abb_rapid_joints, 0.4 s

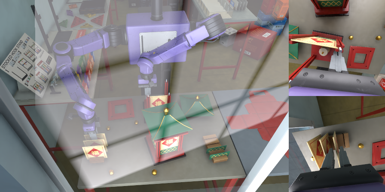R joints 96 59 71 90 -60 -91 -35, 538 -346 110, 0 0 -100, -100 -3 0, 20. L joints 123 0 65 113 -53 -69 -58, 329 -71 158, 11 0 -99, 2 -100 0, 2. Torso joints 774. Base. Camera 1175 -92 971, -72 0 -69, 4 100 -4
T_ROB_R: MoveAbsJ [96.4,59.3,70.5,90.1,-59.7,-90.9,-35.2], vmax, fine, tool0;
T_ROB_R: g_MoveTo 19.7;
T_ROB_L: MoveAbsJ [123.1,-0.4,64.9,113.0,-53.2,-68.5,-58.1], vmax, fine, tool0;
T_ROB_L: g_MoveTo 1.7;
Set_torso [773.6];
Set_base [0.0,0.0,0.0];

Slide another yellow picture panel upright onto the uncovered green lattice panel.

T_ROB_R: MoveAbsJ [95.9,59.1,70.4,89.9,-60.1,-90.1,-35.5], vmax, fine, tool0;
T_ROB_R: g_MoveTo 0.0;
T_ROB_L: MoveAbsJ [115.7,-5.9,57.3,110.6,-65.4,-60.4,-55.0], vmax, fine, tool0;
T_ROB_L: g_MoveTo 0.0;
Set_base [0.1,0.0,0.0];
